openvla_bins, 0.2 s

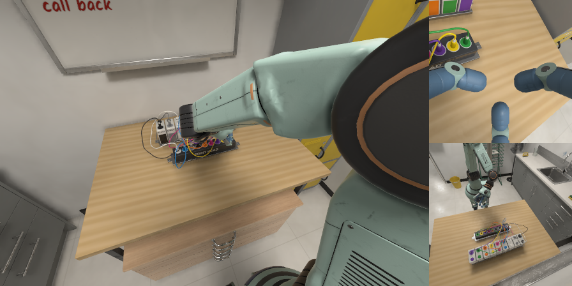R 58 -61 612, 41 -5 91, 86 34 -38, 30, tips 0 -23 133, 20 11 132, -20 11 132. Base. Camera 647, 0 -72 -70

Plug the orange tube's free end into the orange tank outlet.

129 131 125 128 128 128 54 128 128 128 128 128 128 128 128 128 128 128 128
